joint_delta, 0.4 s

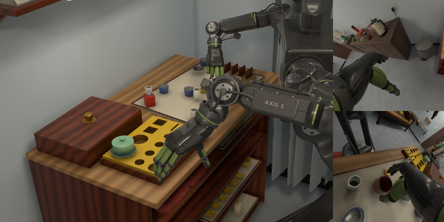R joints 29 82 -44 79 122 -86 -110, 332 -477 873, 1 1 -100, -14 99 1, 76, tips 15 1 124, 23 93 125, 7 92 125, -10 41 66, -21 39 59. L joints 60 113 -47 122 84 -67 41, 340 488 1098, 0 0 -100, -92 -38 0, 96, tips 15 12 123, 21 -106 124, 4 -106 125, -13 -107 122, -28 -104 102. Torso joints 423. Base. Camera 185 1368 1750, 18 -86 -49, -98 -18 -6

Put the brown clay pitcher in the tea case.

R484477492479489520479485t500508500i500492500m500492500r500500500l500500500 B500500500
